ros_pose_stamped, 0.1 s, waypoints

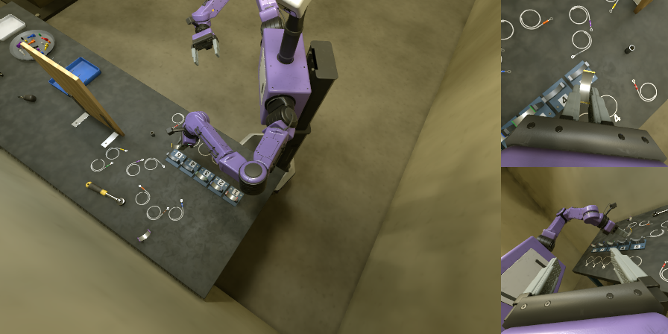R 374 -89 310, -13 99 -11, 90 7 -42, 94. L 491 250 128, 45 4 -89, 8 -100 0, 19. Base. Camera 275 757 1132, -9 -37 -93, -100 3 8
right_pose: {position: {x: 0.3743, y: -0.0892, z: 0.3097}, orientation: {x: -0.599, y: -0.440, z: -0.322, w: 0.586}}
right_gripper: {position: 0.0940}
left_pose: {position: {x: 0.4911, y: 0.2504, z: 0.1276}, orientation: {x: -0.971, y: -0.040, z: -0.234, w: 0.011}}
left_gripper: {position: 0.0194}
base: {forward: 0.0000, left: 0.0000, turn_left: 0.000}

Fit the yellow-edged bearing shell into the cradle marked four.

right_pose: {position: {x: 0.3741, y: -0.0891, z: 0.3098}, orientation: {x: -0.599, y: -0.440, z: -0.322, w: 0.586}}
left_pose: {position: {x: 0.4727, y: 0.2933, z: 0.1252}, orientation: {x: -0.966, y: 0.112, z: -0.232, w: -0.026}}
left_gripper: {position: 0.0124}
base: {forward: 0.0000, left: 0.0000, turn_left: -0.001}
